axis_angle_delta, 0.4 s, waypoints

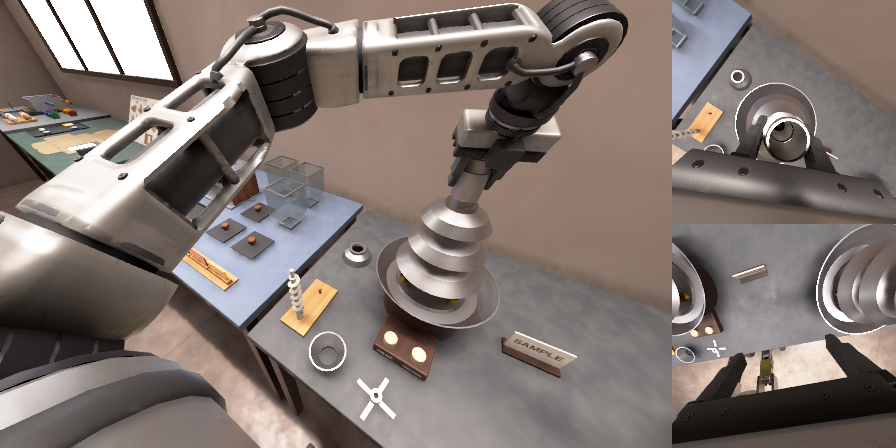R 387 -309 362, 0 0 -100, 0 -100 0, 110. L 548 31 391, 40 14 -91, 33 -94 0, 47. Base. Head 31 38. Camera 114 45 573, 67 41 -61, 52 -85 0

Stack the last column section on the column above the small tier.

right position: 0.0 0.0 0.0
left position: 0.0 0.0 -1.4; gripper: 3.7
base: 0.0 0.0 0.0
